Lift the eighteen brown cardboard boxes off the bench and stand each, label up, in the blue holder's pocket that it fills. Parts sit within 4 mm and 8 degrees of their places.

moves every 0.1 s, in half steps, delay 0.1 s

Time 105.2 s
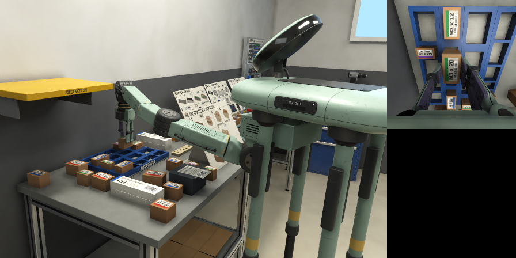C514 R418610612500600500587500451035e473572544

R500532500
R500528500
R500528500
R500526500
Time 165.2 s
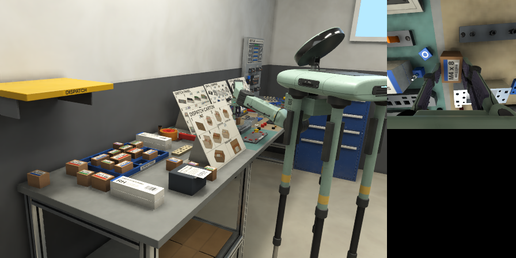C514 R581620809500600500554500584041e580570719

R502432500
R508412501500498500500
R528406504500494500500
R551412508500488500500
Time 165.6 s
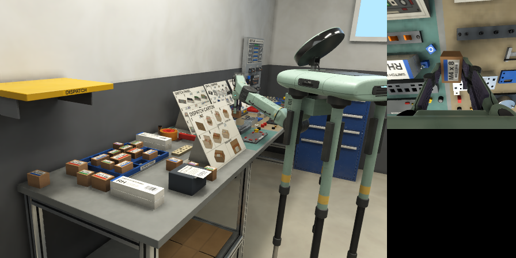C514 R583604809500600500552500585041e586562721

R577430514500478500500
R594454517500470500500
R606476519500464500500
R608490519500464500500
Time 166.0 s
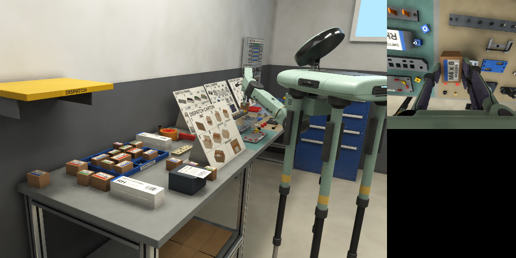C514 R602593813500600500534500594041e596557726

R612496522500462500500
R612498522500462500500
R610500520500462500500
R608500519500464498500
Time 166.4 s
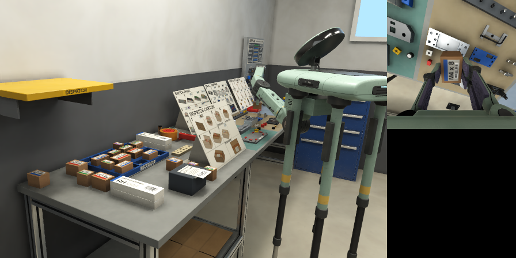C514 R626592817499600500506500600041e608556733

R604500519500472498500
R594502517500478500500
R571500513
R545498509502496500500
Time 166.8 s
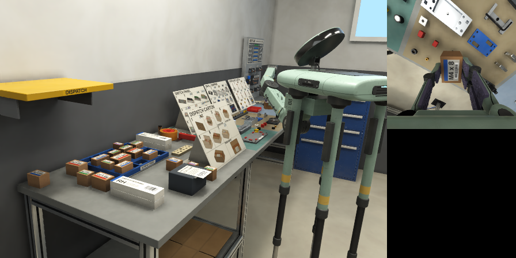C514 R646592821500600499490501599041e623557738

R520498503
R506500501
hold
hold
B497502502
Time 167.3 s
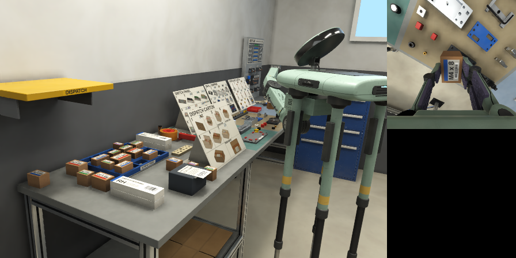C514 R649592821500600500489500599041e625557738

B490507509
B479514519
B468521529
B459528537
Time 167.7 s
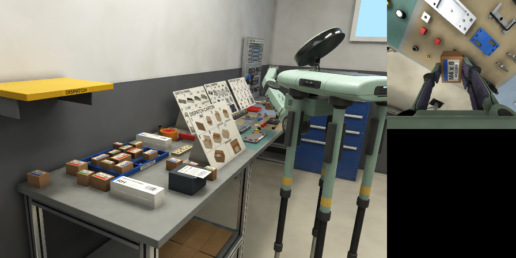C514 R640593814500600500486500599041e617557727

B452532543
B448534547
B446535548
B447535547
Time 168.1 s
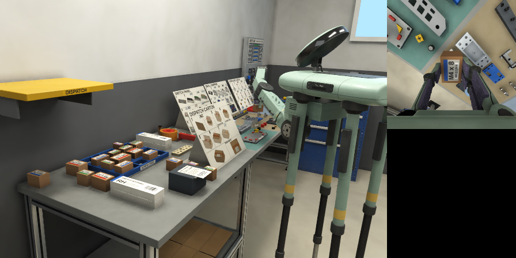C514 R609593784500600500473500596041e597557693

B452531543
B459527538
B467522531
B476516522
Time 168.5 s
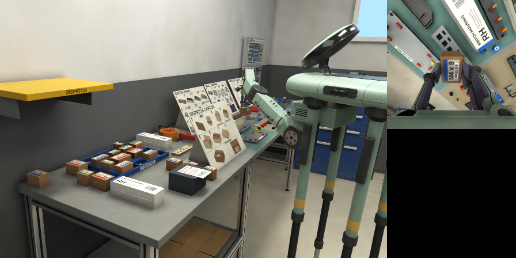C514 R584592751500600501461499592041e584557662

B486510513
B496504506
B500505511
B500511523
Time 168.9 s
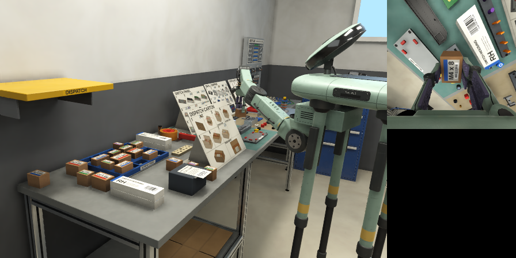C514 R578592742500600500458500591041e581557655

B498520536
B496526547
B495531557
B494534565
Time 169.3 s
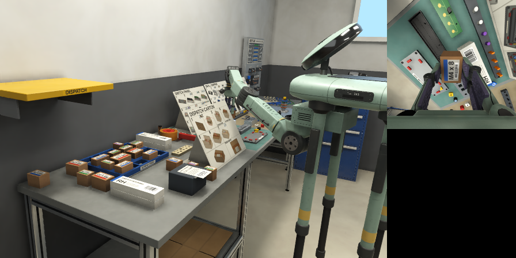C514 R549593724500600500447500585041e560557635

B494537570
B494539574
B494539575
B494539574
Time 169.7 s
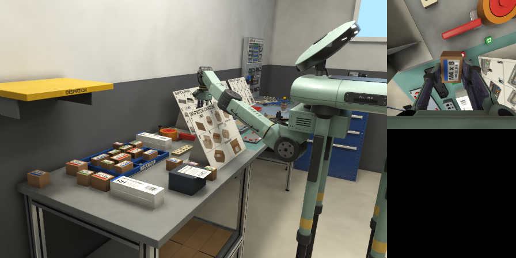C514 R505593683500600500431500572041e533557597

B494536569
B495533562
B495528555
B497523544
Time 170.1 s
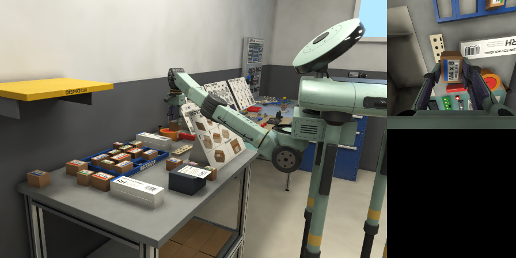C514 R471592636500600500418500557041e517557559

B498517532
B499510520
hold
hold
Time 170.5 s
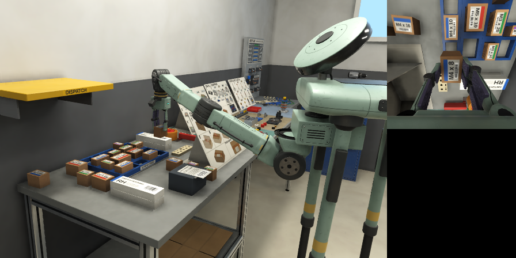C514 R460592614500600500413500549041e513557545

hold
hold
hold
hold
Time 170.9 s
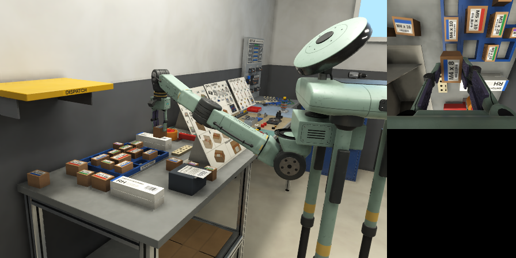C514 R460592615500600500413500550041e513557546

hold
R498512498
R498526498
R497542495
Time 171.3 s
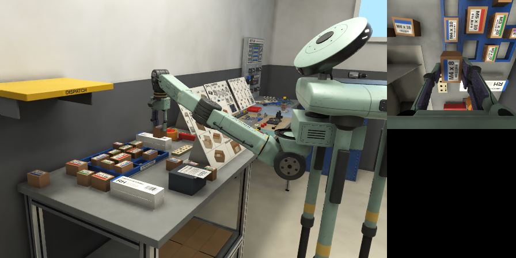C514 R460594614499600500413500550041e512558545

R497550493500498500500
R497542493
R497528495
R500514498
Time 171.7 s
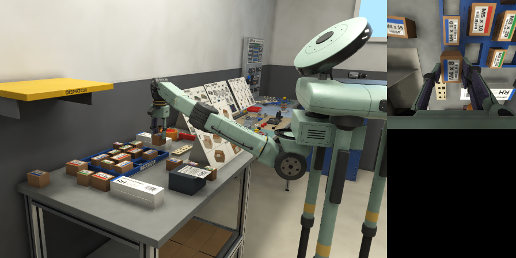C514 R459603613499600500413500549041e509561540

hold
hold
hold
hold
hold
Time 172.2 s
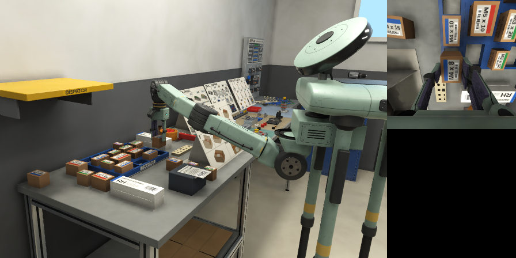C514 R459605613500600500413500549041e509561540

R498498502
hold
hold
hold
R500516498
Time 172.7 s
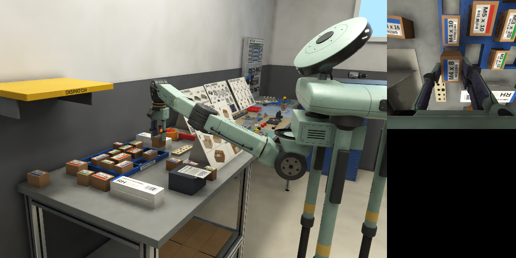C514 R459605613500600500413500549041e509561540

R500534500
R500544500
R502540500
R502534500
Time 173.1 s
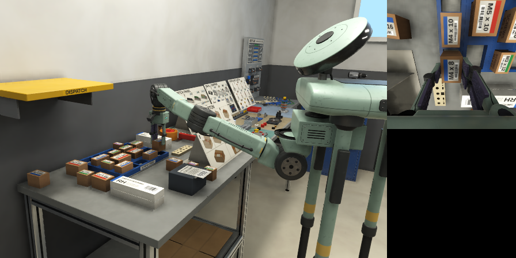C514 R459612613499600500413500549041e507565538

R500528500
R500526500
R500526500
R500518500
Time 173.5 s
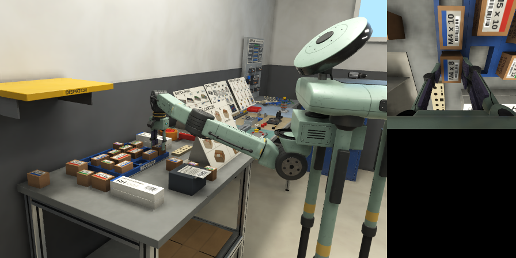C514 R459618613500600500413500549041e506567536

hold
hold
R500502500500500500510
R500502500500500500509
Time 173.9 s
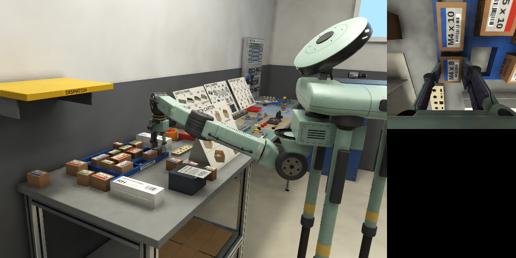C514 R459620613500600500413500549042e506567536

R500500500
hold
R500486500
R500466500
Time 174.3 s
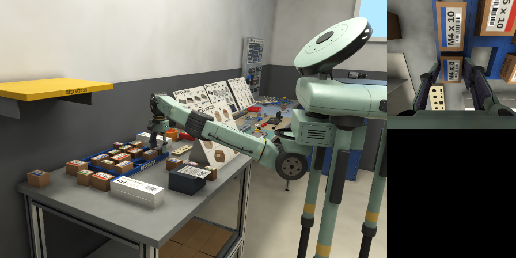C514 R459620613500600500413500549051e506567536

R493454491500502502507
R480454473498506502500
R465466454497514504500
R458482445497524508500
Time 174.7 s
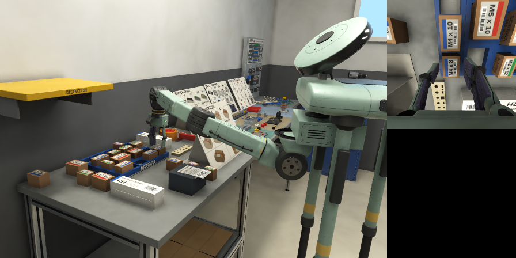C514 R456610609498600499414499552058e507563535

R455494440494532509500
R453496440494534511500
R450498435494534511500
R450498433494534511500
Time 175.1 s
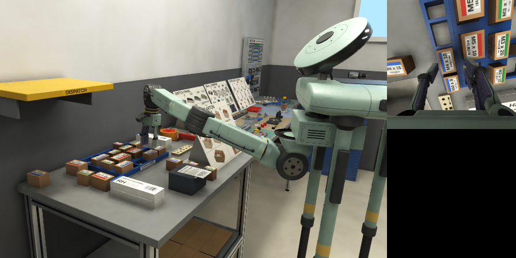C514 R446609596491600497429495570058e506562525

R453498436496534514500
R455498436496534514500
R457500437496534514500
R459502439496534512500
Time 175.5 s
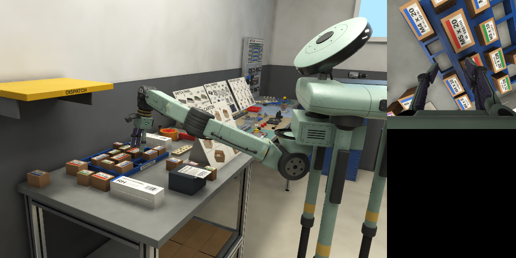C514 R436608582481598497450493586058e505561513

R458500443496534512500
R458500445496534514500
R458500445496534514500
R454502444496534512500
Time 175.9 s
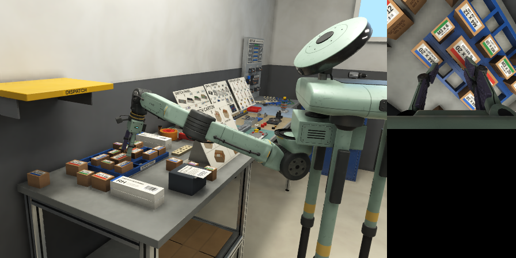C514 R427609570471596500475492596058e505561502

R452502446496534512500
R447502441494534511500
R443500440494534509500
R439500440496534510500
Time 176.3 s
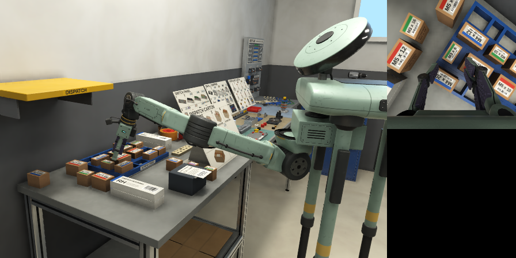C514 R417609558464593505501494600058e506564495

R435502437496534512500
R437500439496536512500
R442496442496534512500
R450492443498532512500
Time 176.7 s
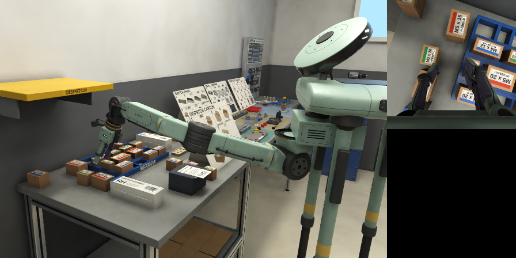C514 R402609543460591514529498596058e505569492

R460494449500524510500
R471498463501514506500
R483502479501506504500
hold
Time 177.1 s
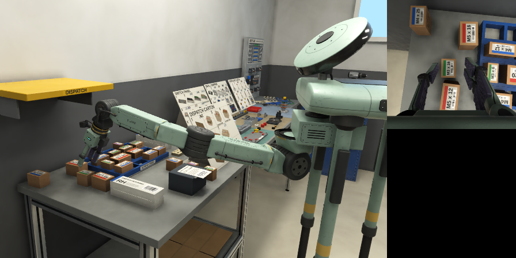C514 R395608535458589519541500591058e504572491

hold
R500498500
hold
R500506500
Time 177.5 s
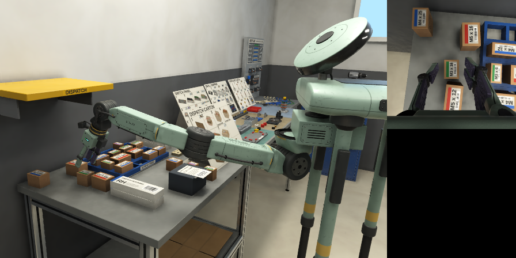C514 R395608534457588520541500591058e504572491

R502518500
R500534500
R500546500
R500546500
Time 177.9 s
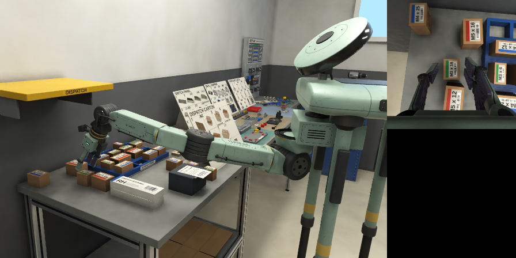C514 R395614535457588520541500591058e504575489

R500536498
R500522500500500500476
R500510500
R500504502
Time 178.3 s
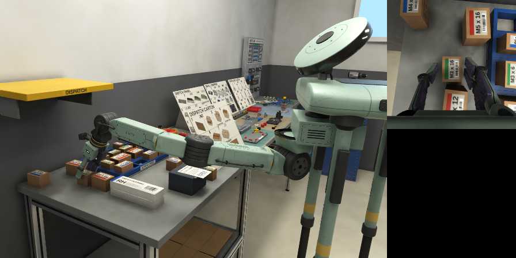C514 R395620534457588520541500591054e504577487

hold
hold
hold
hold
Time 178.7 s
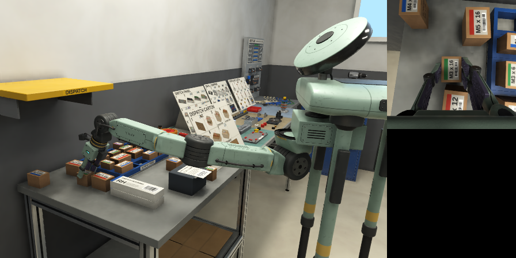C514 R395620535457588520541500591042e504577487

hold
R500484500
R502466498
R504444499
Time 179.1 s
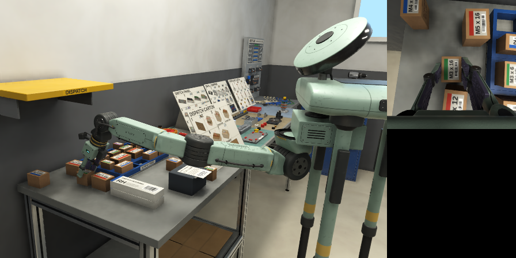C514 R395617534457588520541500591041e504576488

R509436497
R527444486
R542460476
R545458483
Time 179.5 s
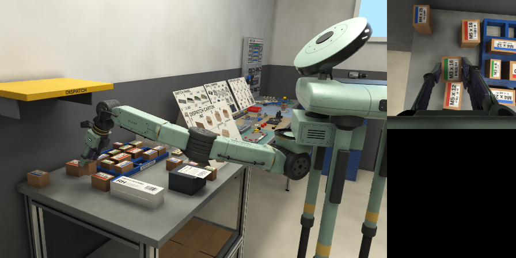C514 R400605532457588519541500591041e507569483

R540450502500498498500
R539460533500486498500
R540478551500474500500
R536492552498466500500
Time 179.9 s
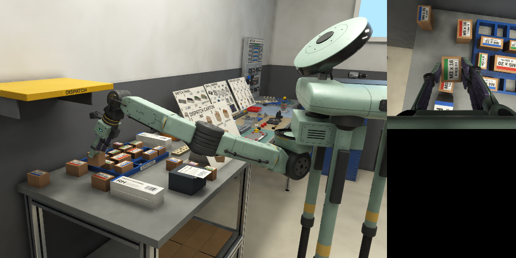C514 R409598537455588515532500595041e511562480

R532494543500464498500e499482522
R528496539500464498500e492498523
R527498537500464500500e488506526
R526498539500464500500e487506532
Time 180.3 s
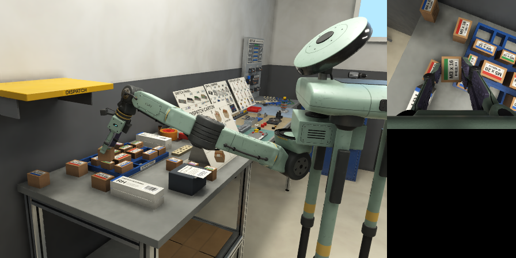C514 R415597546453588502505500600041e510560485

R528500539500464500500e490498537
R527498537500464500500e493486541
R527498537500464500500e496476548
R527500537500464500500e498478550
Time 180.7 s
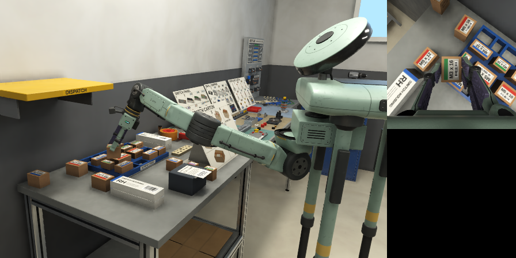C514 R421597554454588490478500598041e508558493

R528500539500462500500
R528500539500462500500
R528498539500464500500
R527498537500464500500
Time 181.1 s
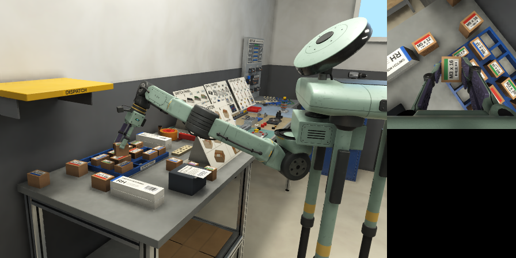C514 R428597563459588476449500586041e507556505

R529500537500464500500
R529502537498464500500
R529504537500464500500
R528506539500464500500
